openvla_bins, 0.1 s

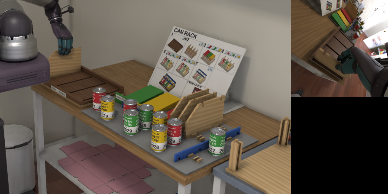R -376 -209 2246, -14 90 41, 70 38 -61, 3, tips 16 40 125, 22 58 125, 3 57 124, -13 56 121, -28 67 109. Base. Camera 1662, 4 -92 -39

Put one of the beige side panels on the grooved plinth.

128 130 128 130 129 126 0 128 128 128 128 128 128 128 128 128 128 128 128 128 128 128 128 128 128
